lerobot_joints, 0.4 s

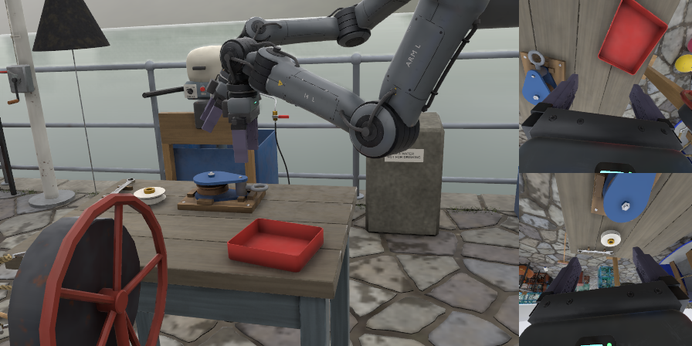R joints 48 43 -52 83 -54 -33 79, 645 -265 221, 52 14 -84, -34 94 -6, 94. L joints 18 -6 -32 95 11 -114 22, 463 14 215, 0 0 -100, 0 100 0, 94. Torso joints 633. Base. Camera 196 1067 507, 21 -93 -30, -98 -21 -6
{"right_j1.pos": 48.0, "right_j2.pos": 43.1, "right_j3.pos": -51.8, "right_j4.pos": 83.4, "right_j5.pos": -54.4, "right_j6.pos": -33.4, "right_j7.pos": 79.0, "right_grip.pos": 100, "left_j1.pos": 18.5, "left_j2.pos": -6.4, "left_j3.pos": -32.0, "left_j4.pos": 94.9, "left_j5.pos": 10.9, "left_j6.pos": -114.2, "left_j7.pos": 22.3, "left_grip.pos": 100, "t1.pos": 632.5, "forward.pos": 0.0, "left.pos": 0.0, "turn_left.pos": 0.0}

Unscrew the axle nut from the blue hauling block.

{"right_j1.pos": 40.1, "right_j2.pos": 25.9, "right_j3.pos": -34.6, "right_j4.pos": 70.9, "right_j5.pos": -44.2, "right_j6.pos": -45.2, "right_j7.pos": 57.5, "right_grip.pos": 100, "left_j1.pos": 18.4, "left_j2.pos": -6.4, "left_j3.pos": -32.0, "left_j4.pos": 94.8, "left_j5.pos": 10.9, "left_j6.pos": -114.1, "left_j7.pos": 22.3, "left_grip.pos": 100, "t1.pos": 633.2, "forward.pos": -0.2, "left.pos": 0.1, "turn_left.pos": 0.0}
